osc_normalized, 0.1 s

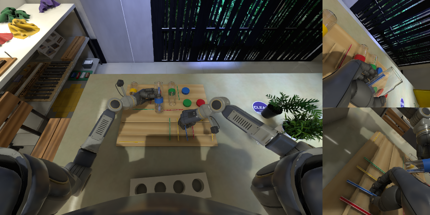R 387 -135 24, 0 0 -100, 3 100 0, 2, tips 15 37 125, 24 53 126, 6 55 125, -10 40 61, -21 40 55. L 527 15 146, 5 -100 -1, -86 -5 50, 40, tips 15 -19 124, 21 -74 125, 4 -74 125, -12 -75 121, -28 -88 110. Base. Head 0 57. Camera 102 -1 669, 54 0 -84, 0 -100 0

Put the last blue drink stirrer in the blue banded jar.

[0.028, 0.009, 0.133, -0.002, -0.033, 0.000, 1.00, 0.000, 0.000, 0.000, 0.000, 0.000, 0.000, 0.000, 0.000, 0.000, 0.000, 0.001, -0.006, 0.000, 0.000, 0.000, 0.000, 0.000, 0.000, 0.000, 0.000, 0.000, 0.48, 0.000, 0.000, 0.000, 0.000, 0.000, 0.000, 0.000, 0.000, 0.000, 0.000, 0.000, 0.000, 0.000, 0.000, 0.000, 0.000, 0.000, 0.000, 0.000, 0.000]
